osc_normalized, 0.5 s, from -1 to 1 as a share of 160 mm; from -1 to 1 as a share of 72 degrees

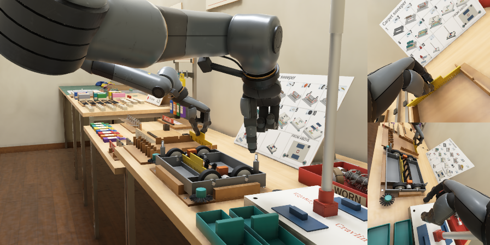R 466 -220 973, 0 -1 -100, 66 76 0, 16, tips 17 24 123, 25 68 125, 6 44 75, -13 40 66. L 594 358 884, 7 -1 -100, -99 8 -7, 0, tips 17 -39 123, 24 -55 126, 6 -54 124, -13 -40 63. Base. Camera 84 -846 1130, 34 92 -16, 94 -35 0

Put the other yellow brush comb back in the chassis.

[0.000, 0.000, 0.000, 0.000, 0.000, 0.000, 0.67, 0.000, 0.000, 0.000, 0.000, 0.000, 0.000, 0.000, 0.000, 0.000, 0.000, 0.000, 0.000, -0.038, -0.132, 0.373, 0.000, 0.000, 0.000, 1.00, 0.000, 0.000, 0.000, -0.006, -0.002, -0.003, 0.000, 0.000, 0.000, 0.000, -0.003, -0.019, 0.000, 0.000, 0.000]
